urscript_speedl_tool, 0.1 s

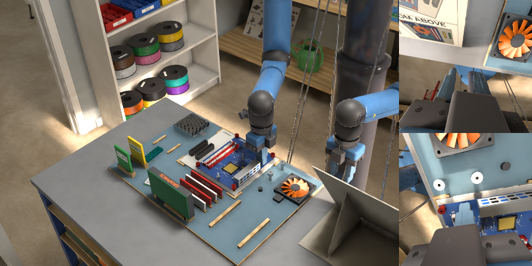R 107 1044 1140, 0 100 0, -71 0 -70, 0. L 327 1004 1011, 0 100 1, -71 0 70, 38. Base. Camera 1088, -6 63 78, 100 9 0

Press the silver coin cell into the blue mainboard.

speedl(in_tool([-0.007, 0.009, -0.081, 0.00, 0.00, 0.00]), a=5) # right
rq_move(255) # right
speedl(in_tool([0.000, 0.000, 0.000, 0.00, 0.00, 0.00]), a=5) # left
rq_move(153) # left
set_base([0.000, 0.000, 0.00])
